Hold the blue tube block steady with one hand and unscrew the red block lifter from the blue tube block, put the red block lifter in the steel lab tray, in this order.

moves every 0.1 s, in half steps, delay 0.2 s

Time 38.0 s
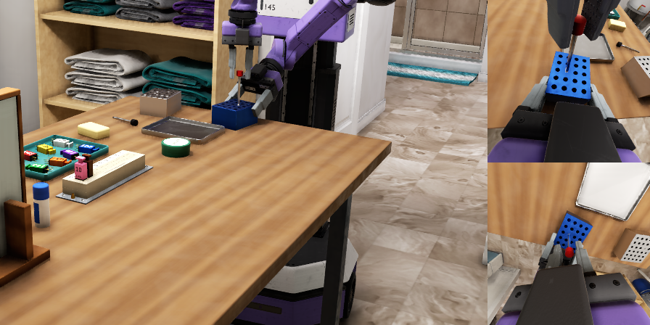C520 R504605688500600500400500500028e456537756 L505627694451553431418500558075e586536714

R500500500500642500500
R500500500500646500500
R500500500498646499500
R499500502498646499500
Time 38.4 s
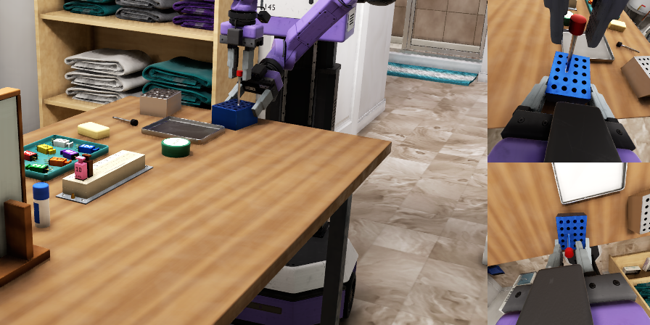C520 R504605688500600500423500563028e455538756 L505627694451553431418500558075e586536714

R499500502498646499500
R499500502500646500500
R500500500500648500500
R500500500500648500500
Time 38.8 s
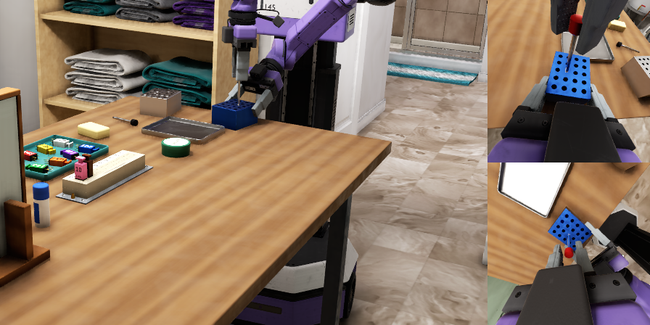C520 R503605689500600500495500600028e454540756 L505627694451553431418500558075e586536714

R502500501498648499500
R500500500498646499500
R500498500498646499500e494518500
R500498500500646500500
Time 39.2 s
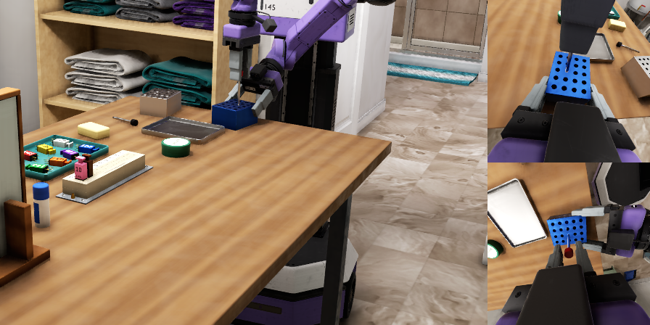C520 R503605688500600500571500571028e454541756 L505627694451553431418500558075e586536714

R500500500500646500500
R500500500500646500500
R500500500498646499500
R499500502498648499500
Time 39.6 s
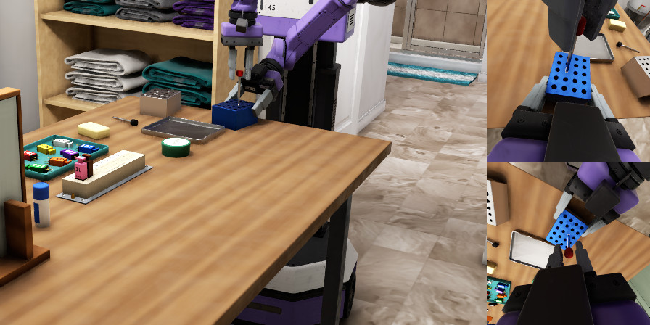C520 R504605688500600500600500496028e454544755 L505627694451553431418500558075e586536714

R499500502500648500500
R499500502501648498500
R500500500501646498500
R500500500500646500500
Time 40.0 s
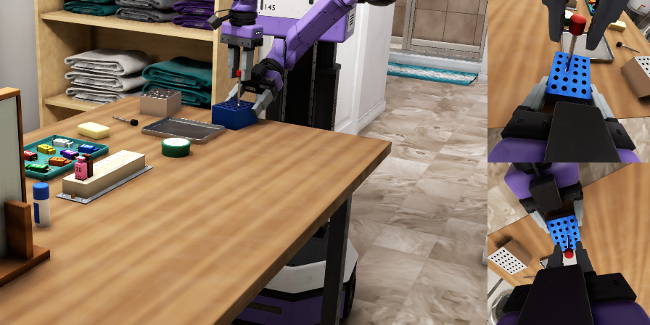C520 R503605688500600500564500423028e453547755 L505627694451553431418500558075e586536714

R500498500500646500500
R500500500500646500500
R500500500500646500500
R500500500500646500500e501528498
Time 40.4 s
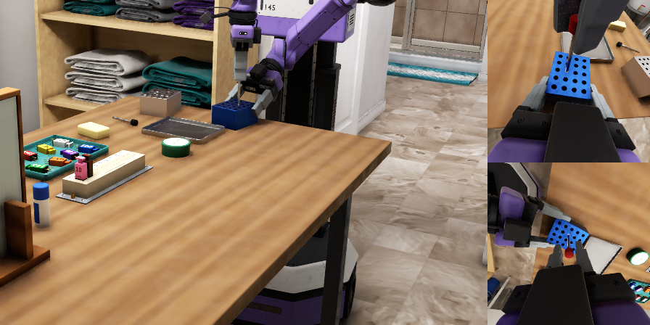C520 R504605688500600500486500401028e453549755 L505627694451553431418500558075e586536714

R499500502500640500500
R501500503500602500500
hold
R500500500
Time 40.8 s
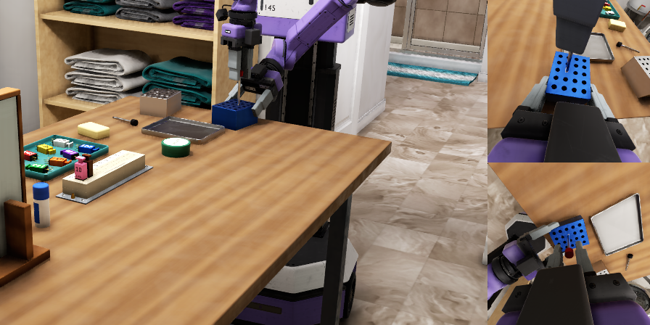C520 R503605688500600500418500442028e452554755 L505627694451553431418500558075e586536714

R500500500500504500472
hold
hold
hold
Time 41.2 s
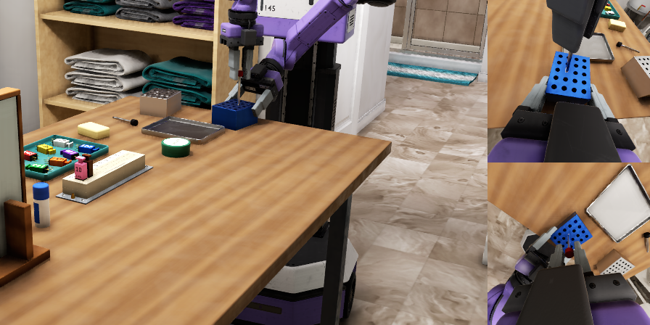C520 R503605688500600500410500456015e453554755 L505627694451553431418500558075e586536714

R500500500500492500500
R500500500500454500500
R500500500500408500500
R500498500500372500500
R500498500500358500500
